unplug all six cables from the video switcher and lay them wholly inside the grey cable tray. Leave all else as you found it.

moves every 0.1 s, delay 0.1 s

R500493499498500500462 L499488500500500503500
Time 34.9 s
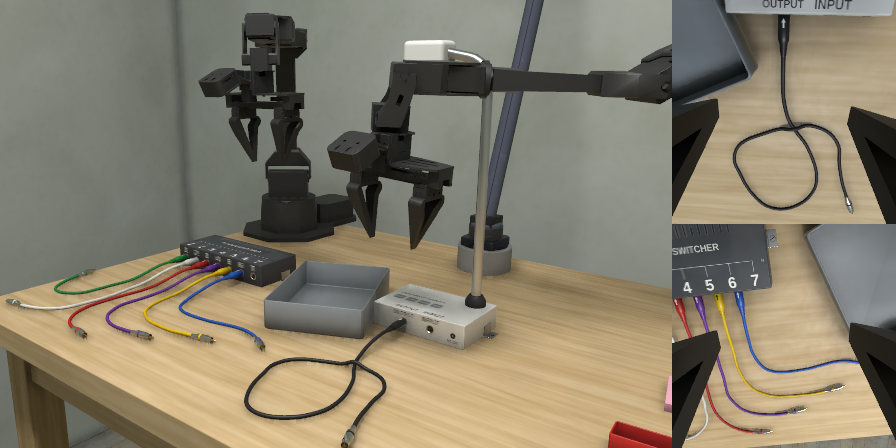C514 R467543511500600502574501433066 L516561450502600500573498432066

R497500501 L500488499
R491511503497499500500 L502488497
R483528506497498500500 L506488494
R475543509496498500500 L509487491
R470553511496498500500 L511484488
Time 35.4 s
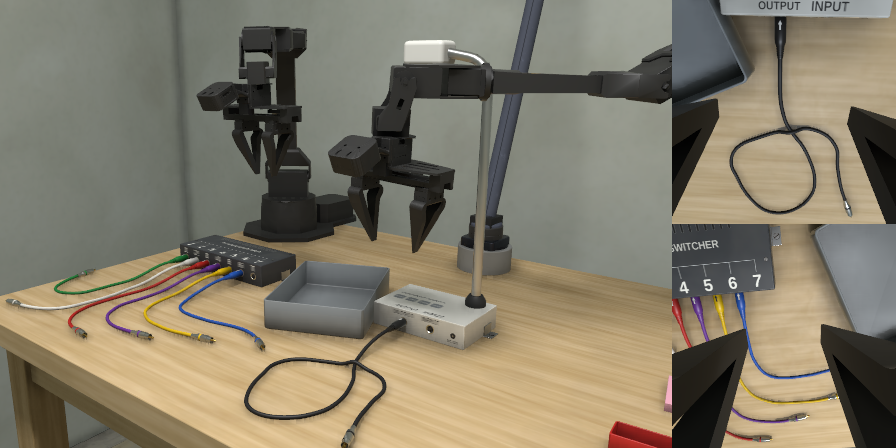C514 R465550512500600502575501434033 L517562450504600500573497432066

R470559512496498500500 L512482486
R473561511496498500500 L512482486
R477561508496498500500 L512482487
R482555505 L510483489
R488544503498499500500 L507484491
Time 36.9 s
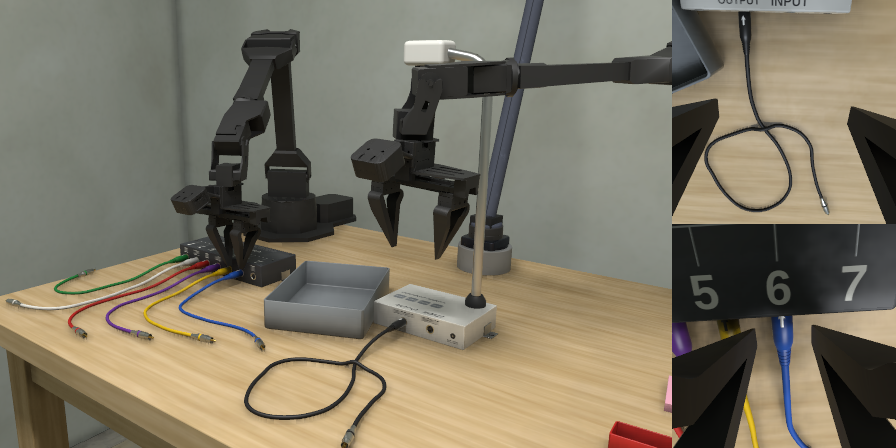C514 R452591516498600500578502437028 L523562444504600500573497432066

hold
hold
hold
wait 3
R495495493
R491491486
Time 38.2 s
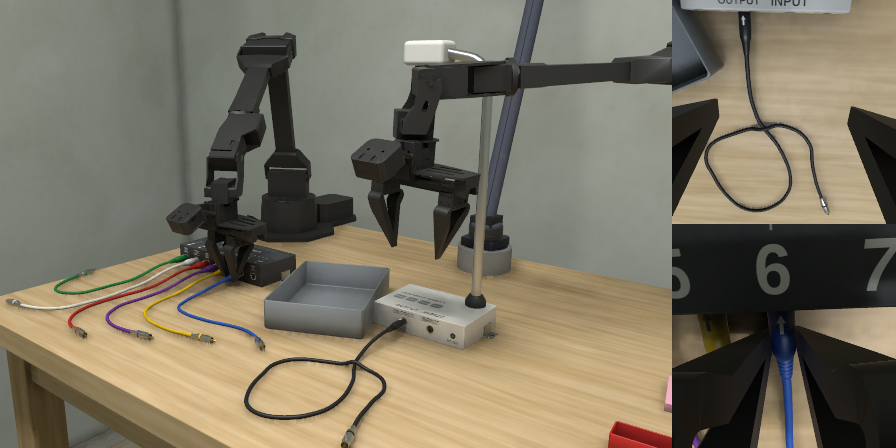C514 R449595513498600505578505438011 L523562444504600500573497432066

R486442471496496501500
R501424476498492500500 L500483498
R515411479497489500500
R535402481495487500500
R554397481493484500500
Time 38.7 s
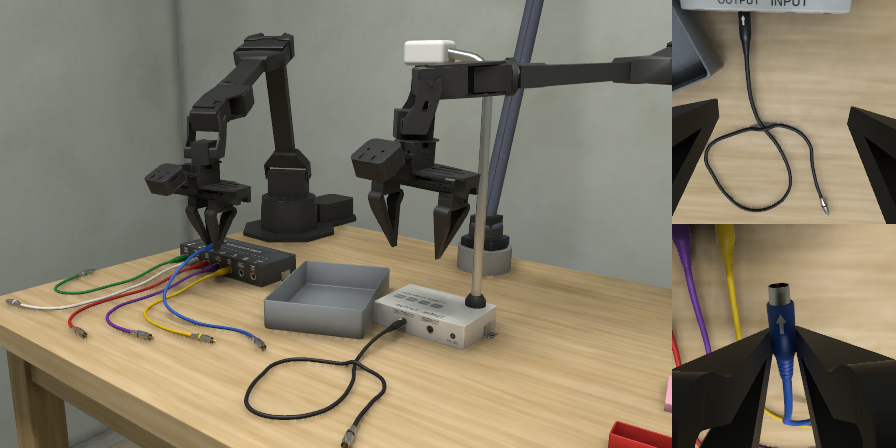C514 R446575504498600504582504443011 L523562444503600500573497432066

R568396480490482500500
R574397480488481500500
R575403482487482500500
R574411486488484499500
R567427490490486499500
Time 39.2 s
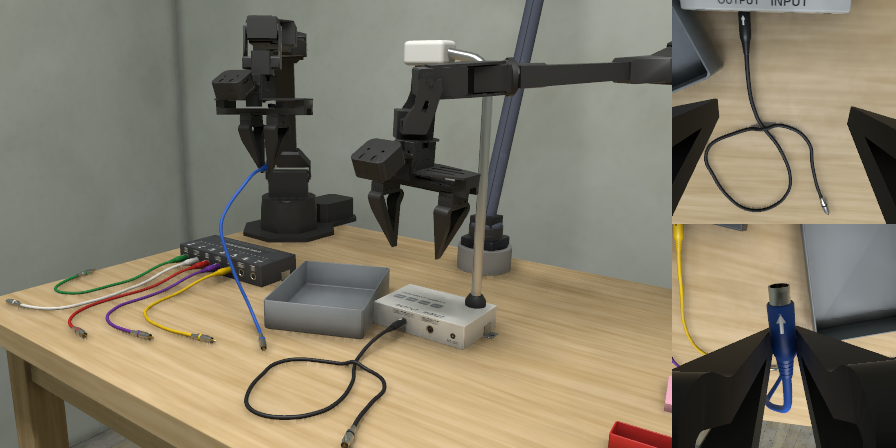C514 R471541496498600495593500462011 L523562444503600500573498432066

R557445493492489500500
R542461495494492500500
R529472497495495500500
R517481498
hold
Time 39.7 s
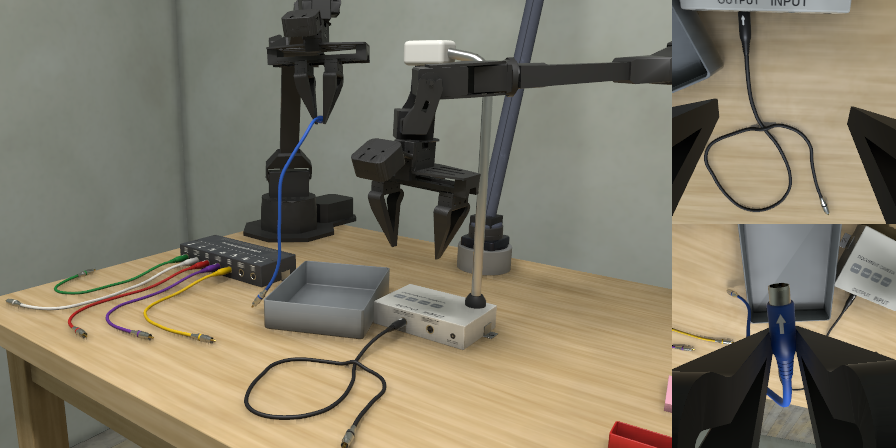C514 R490525493499599488597498475011 L523562444503600500573498432066

hold
hold
hold
hold
R500470506494504498500
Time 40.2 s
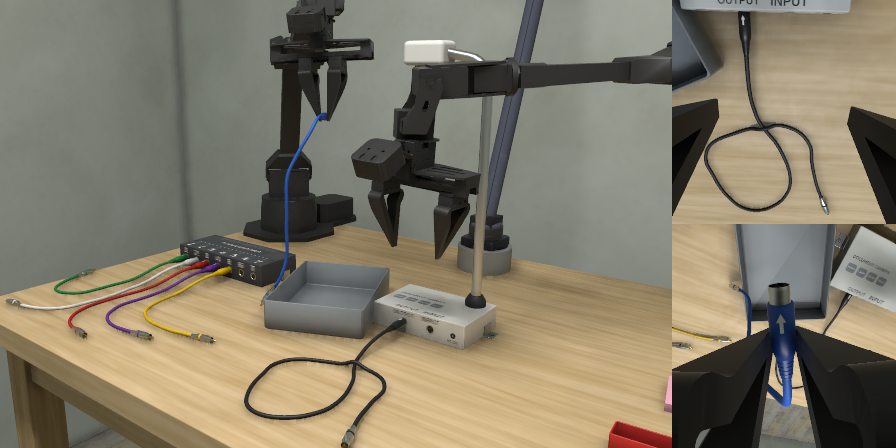C514 R491524493499599488597498476011 L523562444503600500573498432066

R497452513492507497500
R497442523491509497500
R498444531492509497500
R501458537493508497500
R505474541494507498500
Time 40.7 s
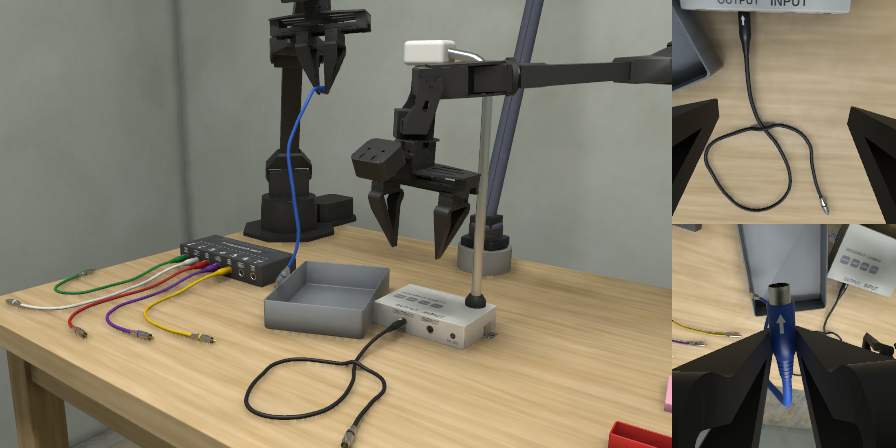C514 R490515497500599485594495468011 L523562444503600500573498432066

R510497542497505499500
R512514541499504499500
R513523537500503499500
R512525533501502500500
R512524526501502500500
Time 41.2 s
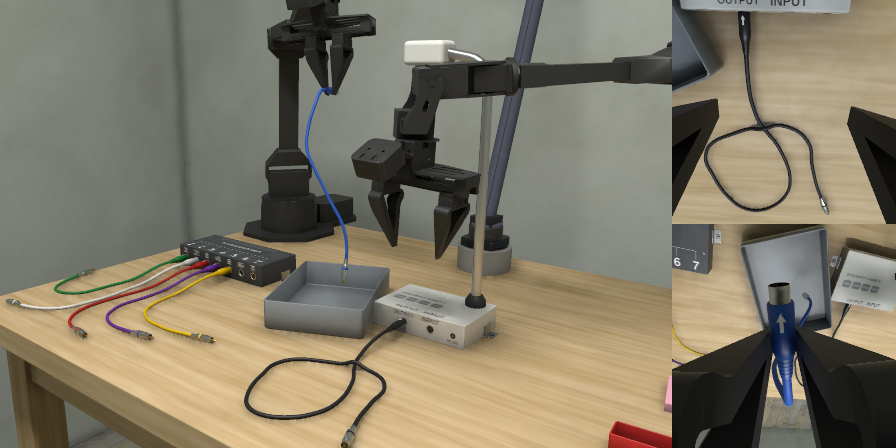C514 R493517512500599485591494459011 L523562444503600500573498432066

R512523520501502500500
R511522513500502500500
R510523507500502500500
R509529500501502500500
R509538494503502500500
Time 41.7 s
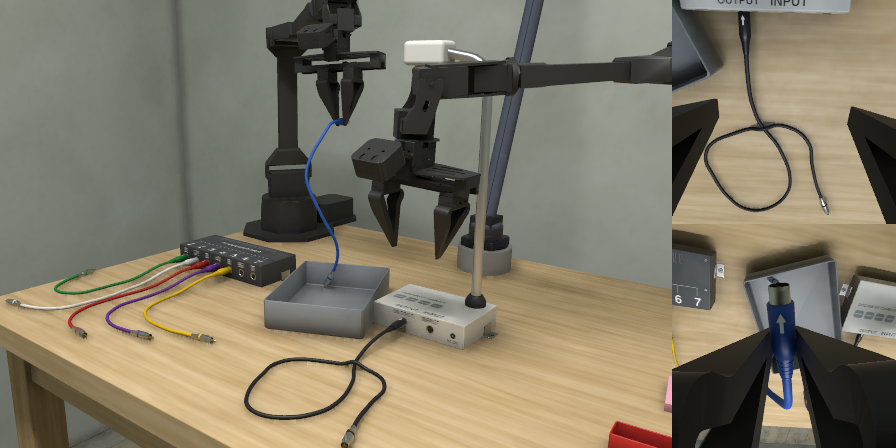C514 R497528517498599490590497457011 L523562444503600500573498432066

R508553486505502500500
R508568479507502501500
R506578474507504501500
R503583471505505500500
R498584469503507500500
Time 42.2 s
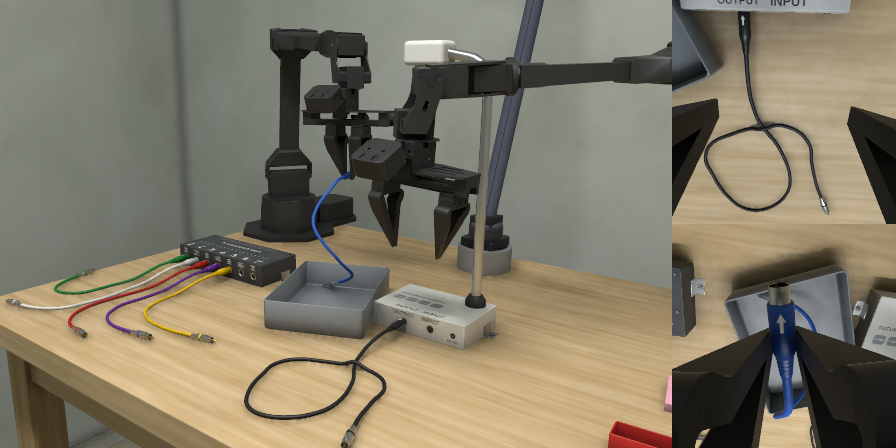C514 R500553511497600498589502454011 L523562444503600500573498432066

R493582468501509500500
R490573469499511500500
R487563472498513500500
R484549479498515499500
R482536485498517499500
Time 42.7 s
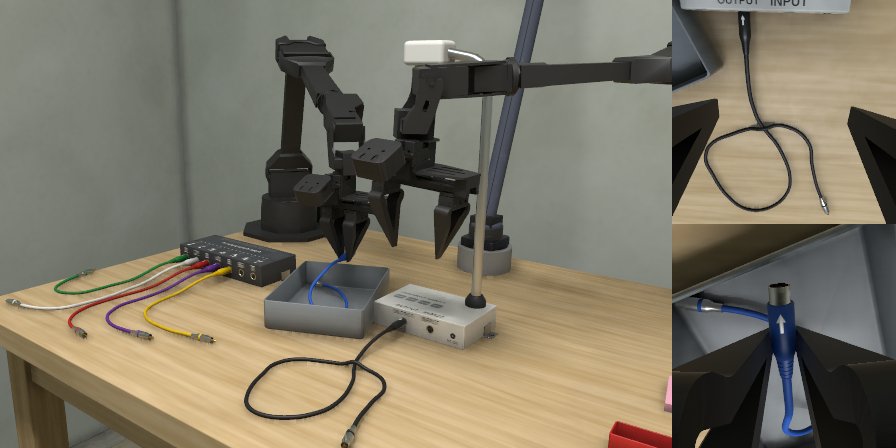C514 R498584500497600501582503444011 L523562444503600500573498432066

R484523491
R489514495499508500500
R495506497499504500500
R498501498
hold
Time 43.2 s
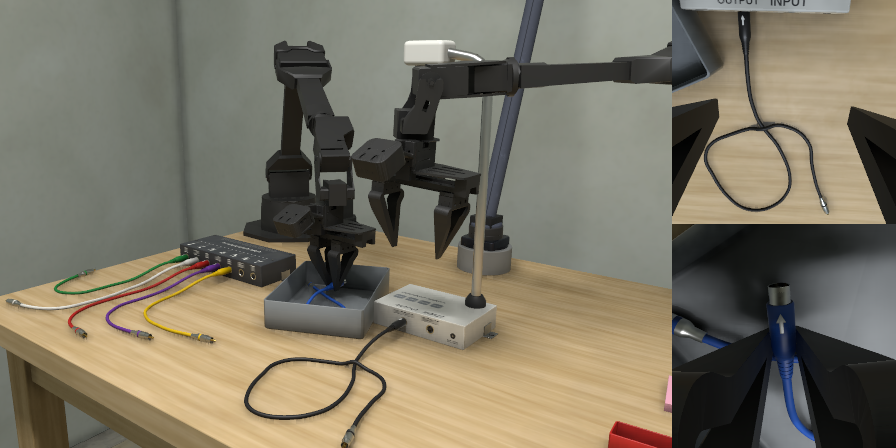C514 R494593498497600501575503433011 L523562444503600500573498432066

hold
hold
R498496498499501500517
hold
hold
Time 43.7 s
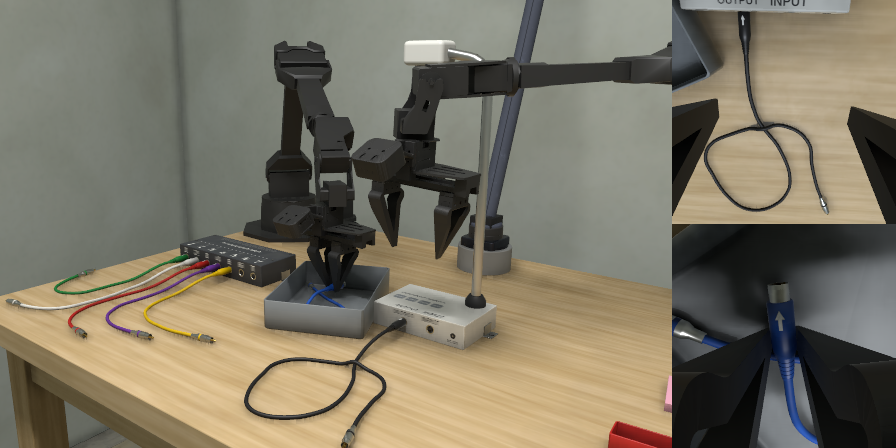C514 R494594498497600501574503433017 L523562444503600500573498432066

hold
hold
hold
hold
hold
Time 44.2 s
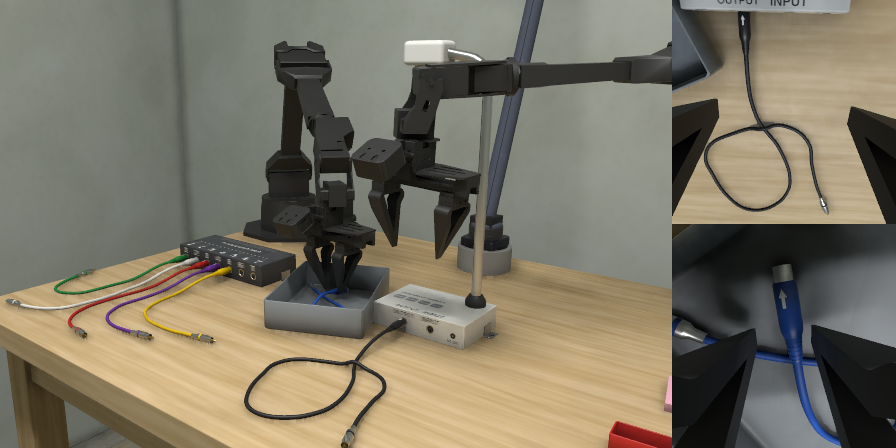C514 R494594498497600501574503433028 L523562444503600500573498432066

R497482499
R493466501
R479449508498500500500
R462436513495499499500
R443443521
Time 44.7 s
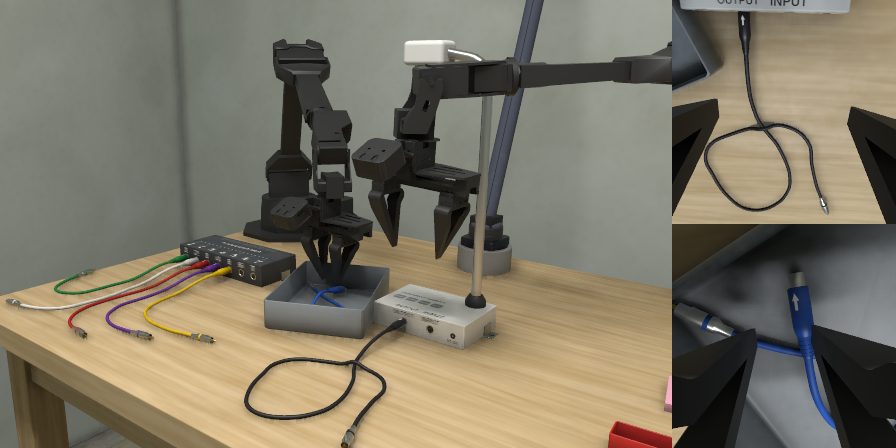C514 R492588500496600504575505434028 L523562444503600500573498432066

R428461529496499499500
R421480534
R419492536497499500500
R423502535497499500500
R430510532497499500500
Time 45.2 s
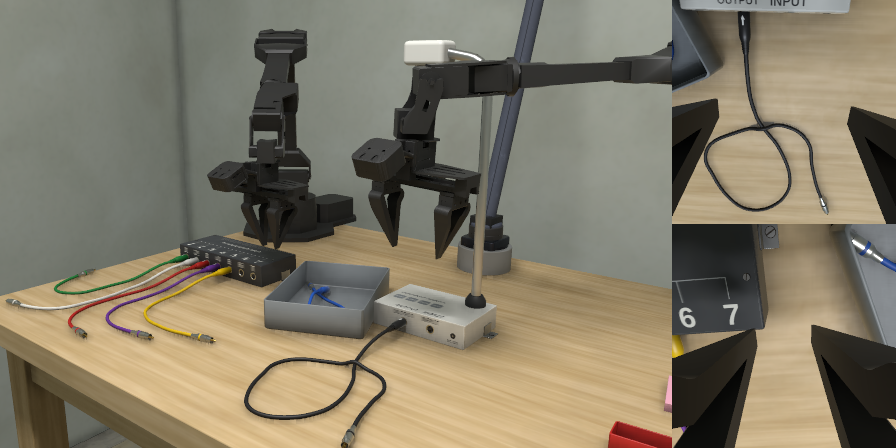C514 R468579511497600502577504436028 L523562444503600500573498432066

R446514524
R464513515
R482507507
hold
hold
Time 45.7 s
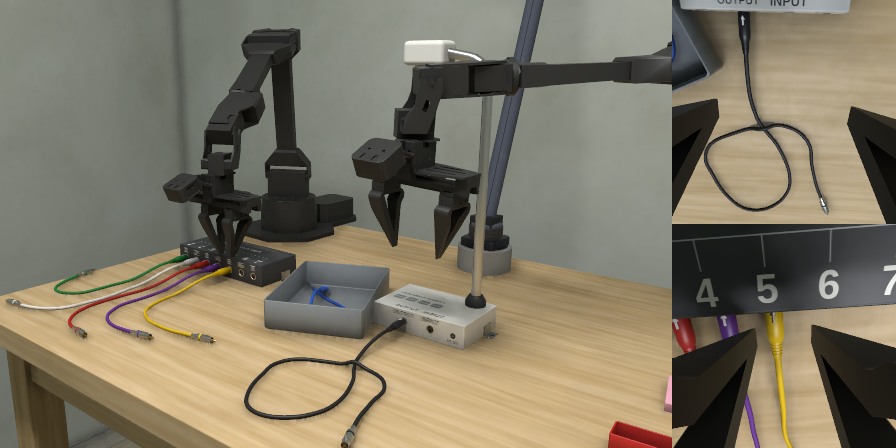C514 R448586521497600501577503436028 L523562444503600500573498432066

hold
hold
hold
hold
hold
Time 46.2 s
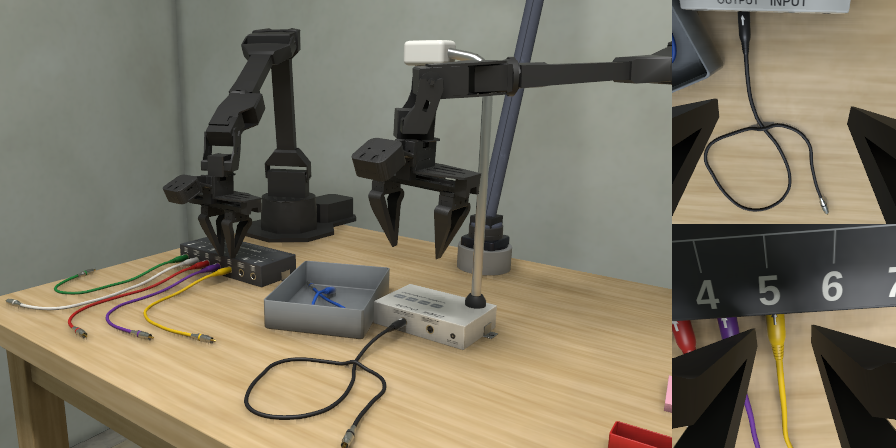C514 R448586521497600501577503436028 L523562444503600500573498432066

hold
hold
hold
hold
hold
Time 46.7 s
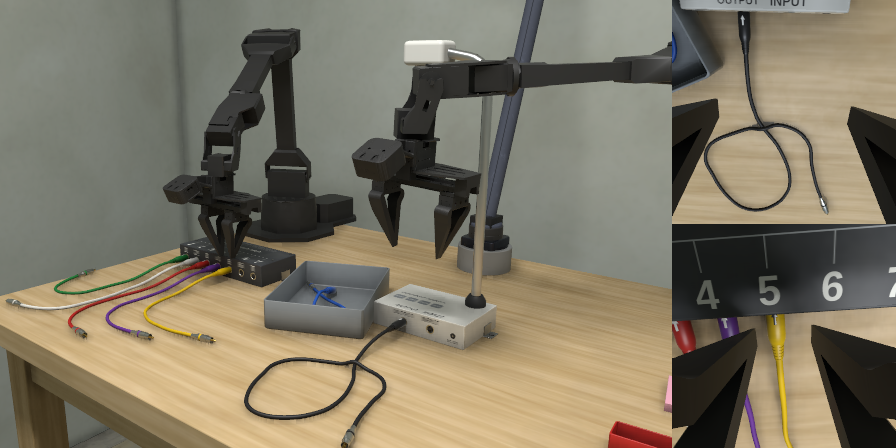C514 R448586521497600501577503436028 L523562444503600500573498432066

hold
hold
hold
hold
hold
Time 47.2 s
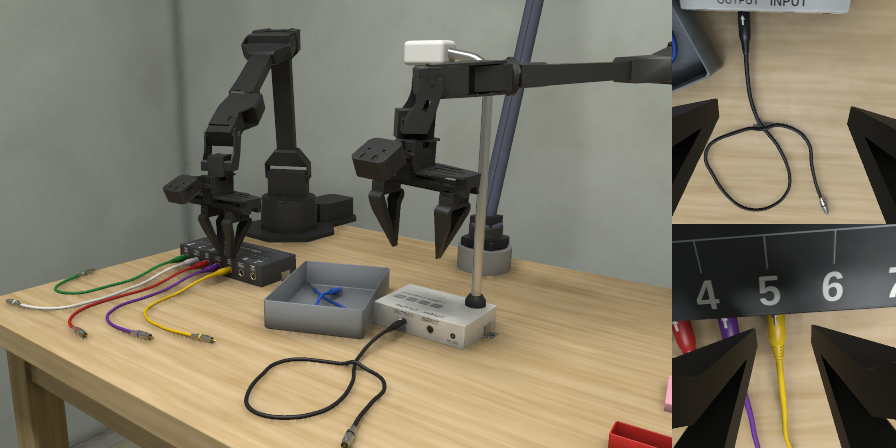C514 R448586521497600501577503436028 L523562444503600500573498432066

hold
hold
hold
hold
hold
